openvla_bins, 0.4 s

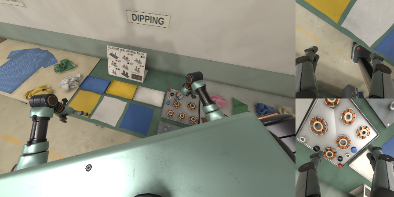R 279 -9 796, 0 49 87, -88 42 -24, 111, tips 0 -63 148, 12 65 149, -12 65 149. L -478 127 661, 0 48 87, 97 -20 11, 126, tips 0 75 145, 12 -74 147, -12 -74 147. Base. Camera 873, 0 -48 -88

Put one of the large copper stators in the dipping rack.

128 140 177 128 103 83 220 128 127 126 128 126 126 128 127 126 128 128 128 128 128 128 255 128 128 128 128 128 128 128 128 128 128 128 128
